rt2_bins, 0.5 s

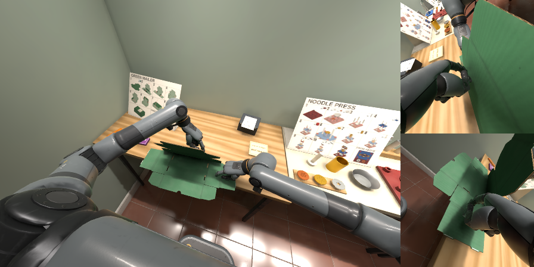R 453 -23 814, 10 -1 -100, 6 100 -1, 0, tips 36 77 94, 30 110 120, 6 40 65, -13 38 60. L 490 189 919, -22 14 -97, -16 97 18, 0, tips 35 -78 94, 30 -110 121, 6 -40 65, -13 -38 60. Head 18 47. Camera 124 24 1454, 65 21 -73, 31 -95 0

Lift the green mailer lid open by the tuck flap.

0 128 128 128 128 128 128 255 128 128 128 128 128 129 128 128 128 128 128 128 126 129 76 108 116 126 255 128 128 128 128 128 128 128 128 128 128 128 128 128 128
